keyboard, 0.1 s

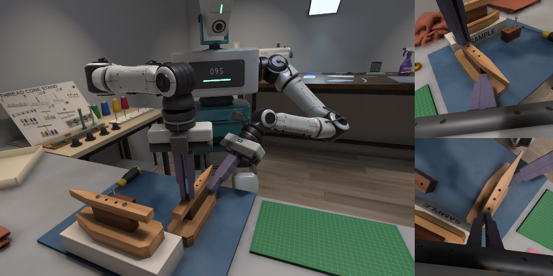R -64 314 434, 0 100 0, 100 0 -2, 8. L -5 366 527, -64 59 -49, -60 1 80, 0. Camera 422, -2 38 92, 100 6 0

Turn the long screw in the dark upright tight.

R> e13 x8
